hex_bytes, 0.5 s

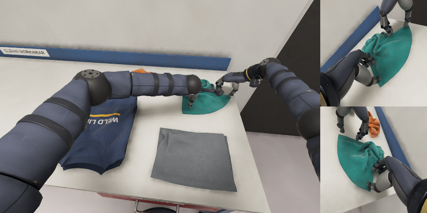R 329 523 556, -4 100 3, -80 -5 59, 40, tips 15 19 124, 21 75 125, 4 75 125, -13 76 122, -28 77 109. L 151 522 497, 2 100 5, -26 5 -96, 44, tips 15 -17 124, 21 -76 125, 4 -76 125, -12 -77 122, -28 -79 109. Base. Head 6 49. Camera 1381, 0 75 66, 100 0 0

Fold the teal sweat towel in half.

81483384C8008008009428008008008008008008008008008008008008008008008067DD85A8008008008B5800800800800800800800800800800800800800800800800800800800800
